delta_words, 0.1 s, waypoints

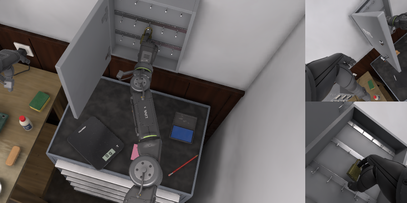R 52 920 694, 6 59 81, 19 -80 57, 26, tips 13 18 104, 12 77 105, 5 37 62, -8 34 55, -18 33 50. L -323 776 455, 0 100 0, -26 0 -97, 81, tips 13 10 103, 18 -89 104, 3 -89 105, -11 -90 102, -24 -88 86. Camera 1351, 8 89 44, 100 -9 0

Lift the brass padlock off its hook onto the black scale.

R up 4 near 2 tipaway 0 close 26t503534486i503462492m500500497r500500498l501500499 L near 1 tipaway 0
